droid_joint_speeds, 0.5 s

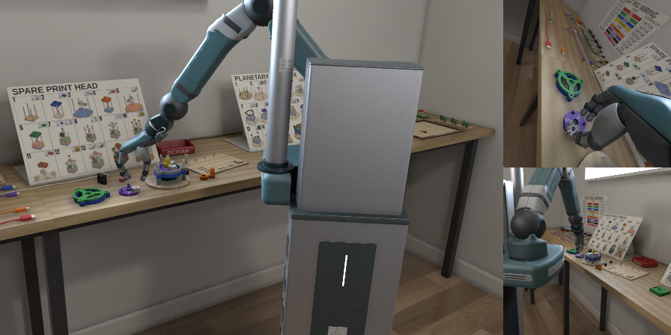R joints -81 34 111 -2 0, 137 562 54, 0 0 -100, 16 99 0, 30, tips 15 24 124, 24 69 125, 6 69 125. Torso joints 610. Base. Camera -1191 221 558, 94 1 -33, 2 -100 4

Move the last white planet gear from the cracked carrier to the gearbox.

[-0.04, 0.10, 0.00, -0.10, 0.02, 0.69, 0.000, 0.000, 0.000, 0.000, 0.000, 0.000, 0.000, 0.000, 0.000, 0.000, 0.000, 0.000, 0.000]
